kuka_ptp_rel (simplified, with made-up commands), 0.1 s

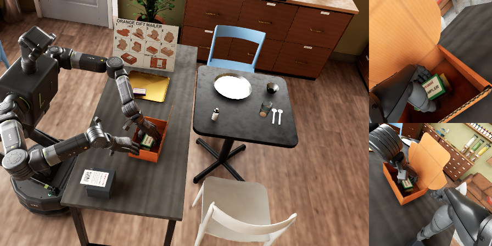R joints 112 54 -89 93 97 -59 11, 592 -216 174, 0 13 -99, 86 51 6, 96, tips 15 -12 123, 21 105 124, 4 107 125, -13 107 122, -28 104 102. L joints 99 10 -95 70 58 -65 63, 660 -19 33, 0 0 -100, -99 10 0, 68, tips 15 -5 124, 21 -88 125, 4 -88 125, -13 -89 121, -27 -89 109. Torso joints 173. Base. Camera 887 -1056 1385, -3 67 -74, 97 19 13

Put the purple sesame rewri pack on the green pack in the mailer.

R: GRIP(95.9)
L: PTP_REL {A1 0.55, A2 0.08, A3 0.43, A4 0.17, A5 0.46, A6 -0.60, A7 -0.35}
L: GRIP(68.7)
